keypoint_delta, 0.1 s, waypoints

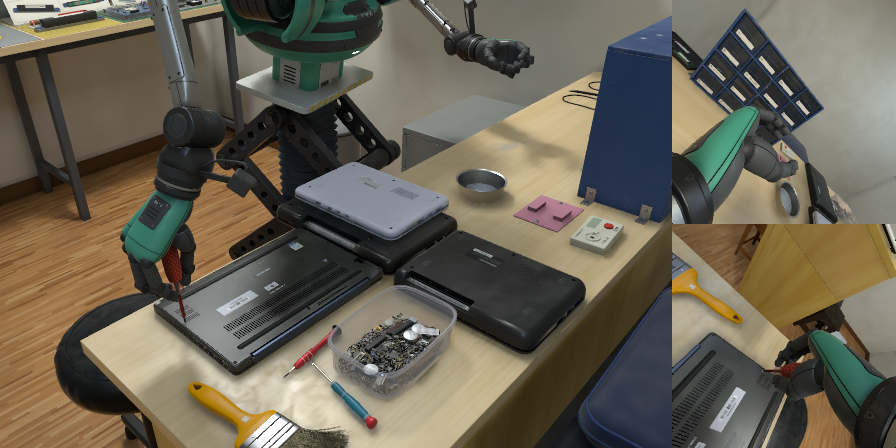R -233 493 672, 4 97 23, -66 20 -72, 10, tips 16 32 124, 24 58 125, 6 56 125, -10 43 56, -22 42 51. L 365 377 1314, -19 2 -98, -98 3 20, 42, tips 15 -18 124, 23 -75 126, 6 -75 125, -10 -40 66, -21 -39 60. Base. Camera 584, -1 51 86, 100 2 0

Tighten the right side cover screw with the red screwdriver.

R500500500494502493506499507t502516495i498490496m500498499r500500500l500500500 L500500500495501500504500498t500500500i500500500m500500500r500500500l500500500 B500501500
